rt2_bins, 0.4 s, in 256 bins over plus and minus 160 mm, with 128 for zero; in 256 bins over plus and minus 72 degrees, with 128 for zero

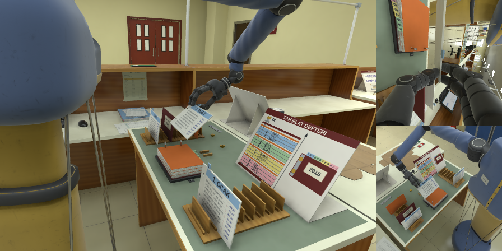R 448 -554 1053, -23 83 -50, -15 48 87, 0, tips 0 -9 176, 15 11 178, -15 11 178. Base. Camera -664 -378 1333, 94 -12 -33, -12 -99 3

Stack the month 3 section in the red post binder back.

0 102 143 78 153 137 128 255 128 128 129 128 128 128 128 128 128 128 128 128
